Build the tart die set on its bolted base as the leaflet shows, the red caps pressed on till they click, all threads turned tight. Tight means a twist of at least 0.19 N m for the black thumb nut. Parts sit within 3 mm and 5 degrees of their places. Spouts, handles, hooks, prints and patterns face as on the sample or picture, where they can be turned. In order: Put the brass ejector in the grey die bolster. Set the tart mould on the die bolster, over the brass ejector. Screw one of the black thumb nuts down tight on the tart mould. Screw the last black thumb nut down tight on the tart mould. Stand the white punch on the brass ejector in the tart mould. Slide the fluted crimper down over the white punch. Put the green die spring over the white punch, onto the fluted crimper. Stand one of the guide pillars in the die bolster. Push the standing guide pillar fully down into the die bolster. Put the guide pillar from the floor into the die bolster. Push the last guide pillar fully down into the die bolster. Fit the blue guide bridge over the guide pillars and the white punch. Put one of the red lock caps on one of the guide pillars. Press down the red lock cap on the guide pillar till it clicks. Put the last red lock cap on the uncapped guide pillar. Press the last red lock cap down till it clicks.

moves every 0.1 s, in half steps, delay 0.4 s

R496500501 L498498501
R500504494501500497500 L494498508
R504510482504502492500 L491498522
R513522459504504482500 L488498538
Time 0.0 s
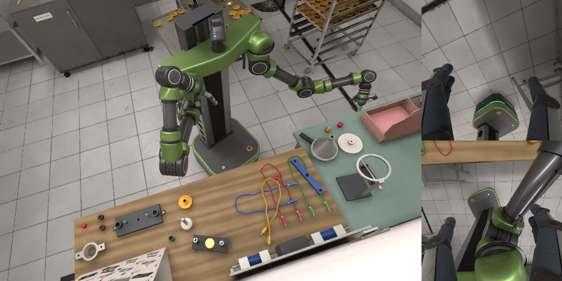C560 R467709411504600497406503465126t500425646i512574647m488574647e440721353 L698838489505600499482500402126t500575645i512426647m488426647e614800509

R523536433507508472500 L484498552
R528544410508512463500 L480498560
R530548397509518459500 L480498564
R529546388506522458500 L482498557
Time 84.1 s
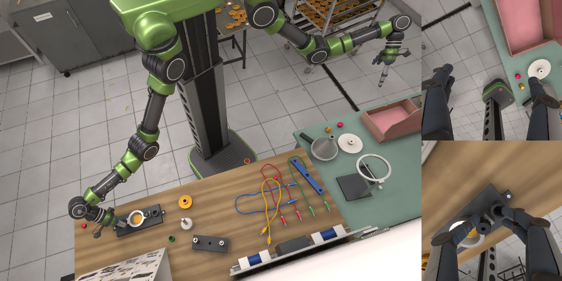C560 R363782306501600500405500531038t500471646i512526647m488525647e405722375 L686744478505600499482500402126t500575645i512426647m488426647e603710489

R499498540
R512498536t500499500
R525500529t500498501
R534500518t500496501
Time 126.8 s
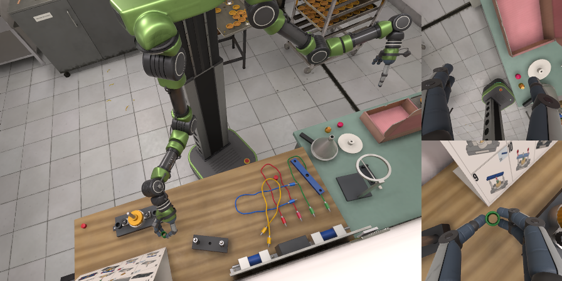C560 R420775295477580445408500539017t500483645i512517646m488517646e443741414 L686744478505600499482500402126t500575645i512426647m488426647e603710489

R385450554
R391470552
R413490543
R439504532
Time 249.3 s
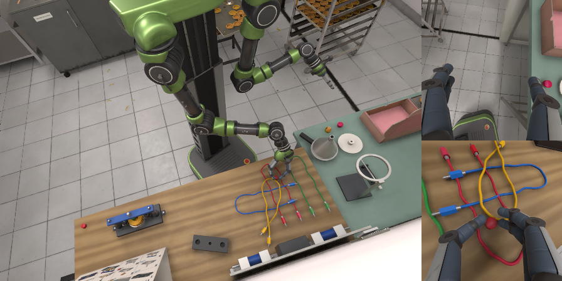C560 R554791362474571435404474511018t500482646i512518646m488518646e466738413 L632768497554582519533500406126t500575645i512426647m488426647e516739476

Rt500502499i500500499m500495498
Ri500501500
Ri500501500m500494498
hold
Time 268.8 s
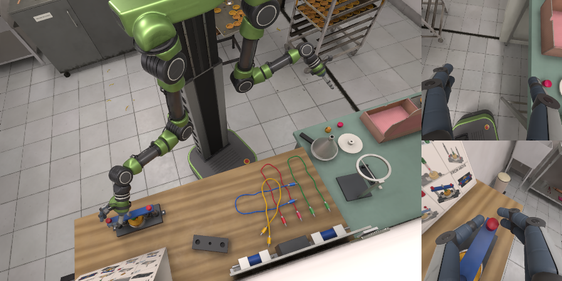C560 R361759305433559454429470564025t500478645i512519646m488522647e439740408 L631768497554582519533500406126t500575645i512426647m488426647e516739476

R504520499
R501526502
R501534504
R501540504m500499500
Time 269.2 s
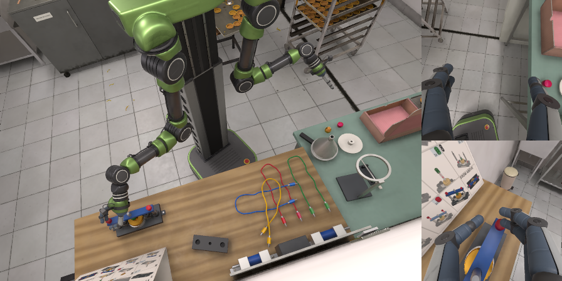C560 R365757302441564451427482566027t500477645i512521646m488522647e437740406 L631768497554582519533500406126t500575645i512426647m488426647e516739476

R501544502
hold
hold
R499540503m500497502
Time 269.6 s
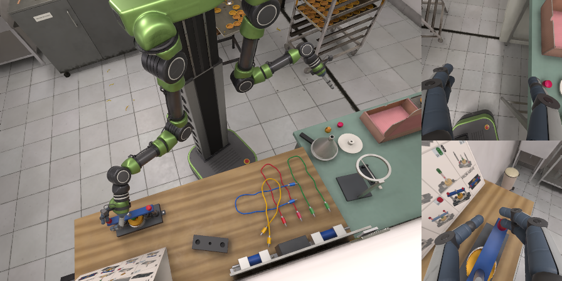C560 R365757302440563450427483566028t500477645i512521646m488522646e437740407 L632768497554582519533500406126t500575645i512426647m488426647e516739476

hold
Rm500496503
hold
R499532503
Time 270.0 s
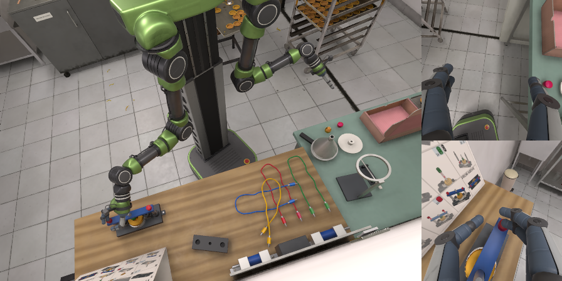C560 R366758302439561450427481566028t500477645i512521646m488524645e438740407 L632768498554582519533500406126t500575645i512426647m488426647e516739476

R499518503m500496502
R498502501m500496502
R498486501m500496502
R512472504t500491500i500510500m500507501
R534458514t500482500i500518500m500519500
R565450524t500482500i500518500m500520498
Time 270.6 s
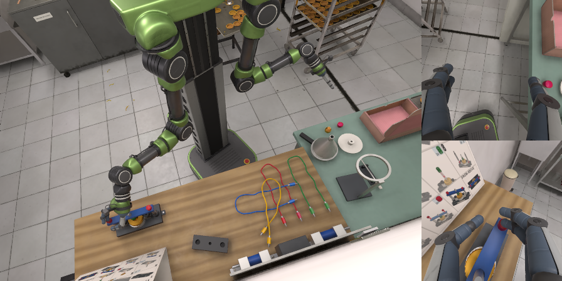C560 R366758302439562450427481566028t500477645i512521646m488523647e438740407 L632768498554582519533500406126t500575645i512426647m488426647e516739476

R592444534m500513498
R609444541t500495500
R616444542
R614450541
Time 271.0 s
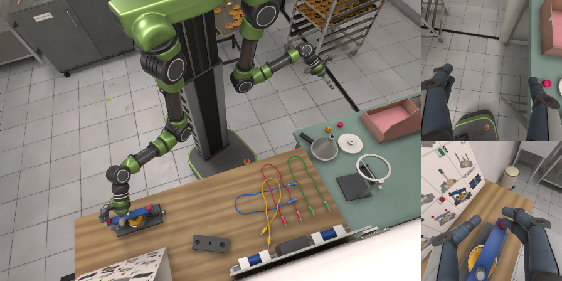C560 R367755302441564451426483566042t500469645i512529647m488528648e438740407 L631768497554582519533500406126t500575645i512426647m488426647e516739476

R608454537
R591464532
R567474523
R541484515
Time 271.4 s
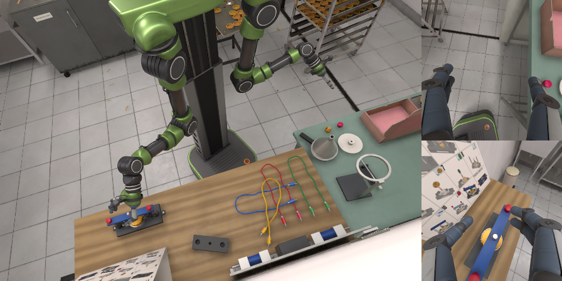C560 R384745308441564451427483566065t500458645i512540646m488541647e444741415 L632768497554582519533500406126t500575645i512426647m488426647e516739476

R520492508
hold
hold
hold
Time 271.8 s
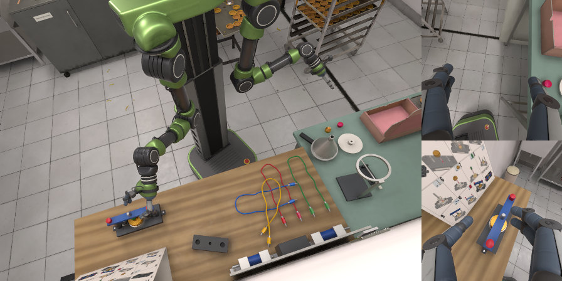C560 R400739313441564450426484566065t500458645i512540646m488541647e448741424 L632768497554582519533500406126t500575645i512426647m488426647e516739476

hold
hold
hold
hold
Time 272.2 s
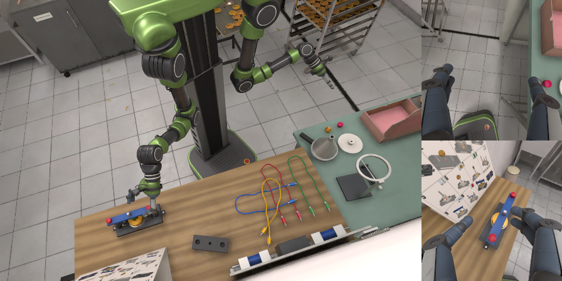C560 R403738314441564450426484566065t500458645i512540646m488541647e448740425 L632768497554582519533500406126t500575645i512426647m488426647e516739476

hold
hold
hold
hold
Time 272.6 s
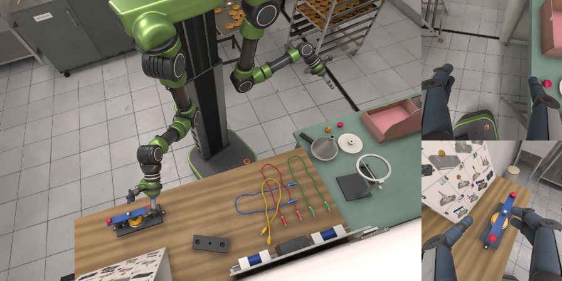C560 R403738314441564450426484566065t500458645i512540646m488541647e448740425 L632768497554582519533500406126t500575645i512426647m488426647e516739476

hold
hold
hold
hold
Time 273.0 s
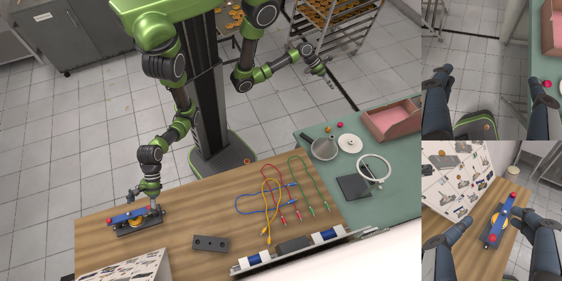C560 R403738314441564450426484566065t500458645i512540646m488541647e448740425 L632768497554582519533500406126t500575645i512426647m488426647e516739476

done
